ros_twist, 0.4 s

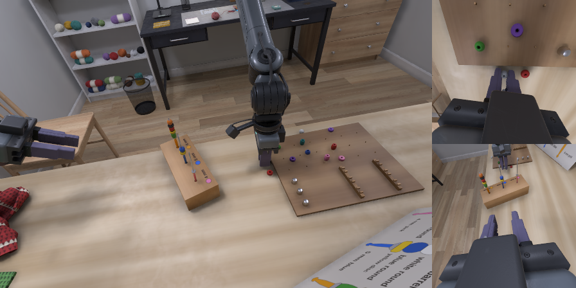R 211 -225 191, 6 85 -52, 100 -7 0, 30. L 269 225 16, 1 0 -100, 96 -29 1, 13. Base. Camera 648 17 512, -70 14 -70, 29 95 -10

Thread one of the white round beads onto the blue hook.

right_twist: {linear: {x: 0.000, y: 0.000, z: 0.000}, angular: {x: 0.00, y: 0.00, z: 0.00}}
right_gripper: {position: 0.030}
left_twist: {linear: {x: -0.001, y: -0.004, z: 0.067}, angular: {x: 0.00, y: 0.00, z: -0.09}}
left_gripper: {position: 0.000}
cmd_vel: {linear: {x: 0.000, y: 0.000}, angular: {z: 0.000}}
